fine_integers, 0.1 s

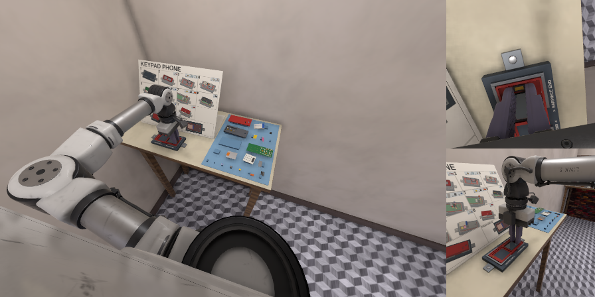R 646 360 26, -1 1 -100, -100 8 1, 14. Camera 244 20 530, 62 17 -77, 27 -96 0
64553,36026,2599,21300,-23090,-131,1360

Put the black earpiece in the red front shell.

64554,36027,2699,21299,-23090,-133,1760
